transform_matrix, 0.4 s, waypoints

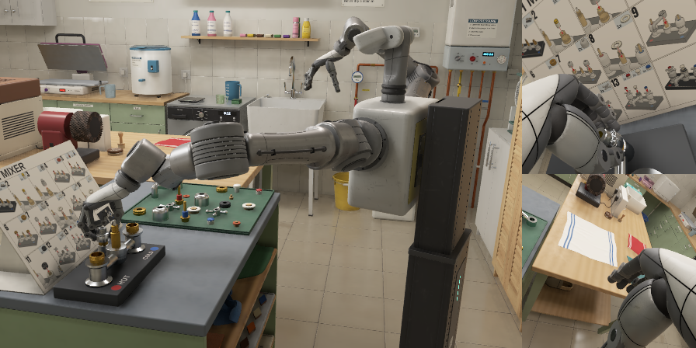R 444 -400 1238, 0 0 -100, 100 0 0, 104, tips 9 -10 133, 25 112 135, 7 113 135, -11 113 131. L 603 542 947, 4 0 -100, -76 -65 -3, 21, tips 16 -32 134, 25 -67 135, 6 -72 135, -11 -44 66. Base. Camera -352 1360 1464, 49 -82 -28, -85 -52 2
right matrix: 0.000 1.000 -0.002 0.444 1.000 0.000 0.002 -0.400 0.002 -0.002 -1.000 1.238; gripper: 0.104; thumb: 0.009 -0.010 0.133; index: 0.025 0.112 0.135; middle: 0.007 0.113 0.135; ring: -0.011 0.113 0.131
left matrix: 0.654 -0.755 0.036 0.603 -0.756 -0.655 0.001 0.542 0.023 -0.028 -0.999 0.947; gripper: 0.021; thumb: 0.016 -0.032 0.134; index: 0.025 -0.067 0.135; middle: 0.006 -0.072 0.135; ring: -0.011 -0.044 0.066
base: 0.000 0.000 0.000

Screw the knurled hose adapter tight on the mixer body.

right matrix: 0.000 1.000 -0.001 0.445 1.000 0.000 0.001 -0.400 0.001 -0.001 -1.000 1.238
left matrix: -0.004 -1.000 0.025 0.602 -0.999 0.003 -0.033 0.543 0.033 -0.025 -0.999 0.947; gripper: 0.007; thumb: 0.020 -0.068 0.118; index: 0.023 -0.050 0.129; middle: 0.006 -0.053 0.127; ring: -0.011 -0.045 0.061
